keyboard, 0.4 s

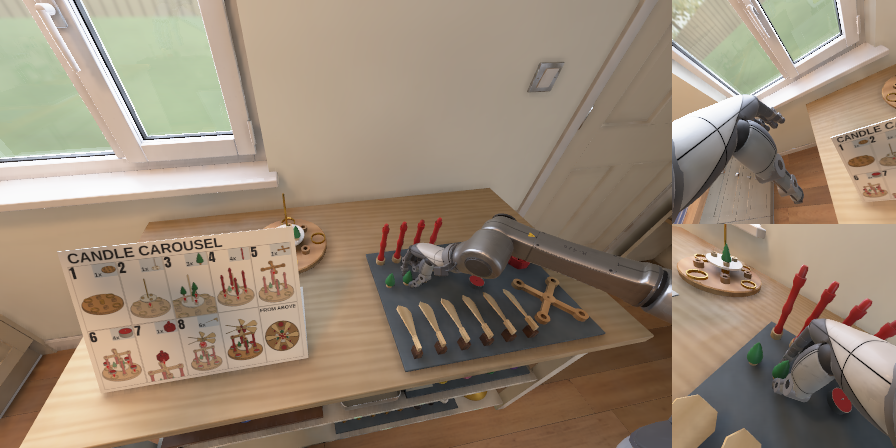R 199 575 434, -24 97 -5, -32 -3 95, 10, tips 15 32 134, 17 69 135, 7 47 77, -11 44 69. L -539 161 234, 1 100 0, 41 0 -91, 104, tips 9 10 133, 25 -112 135, 6 -113 135, -11 -113 131. Base. Camera 1388, 0 66 75, 100 0 0

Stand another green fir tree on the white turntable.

R> r13 x10 thumb 0 2 0 index -1 -2 0 middle 0 0 -3 ring 0 0 -4
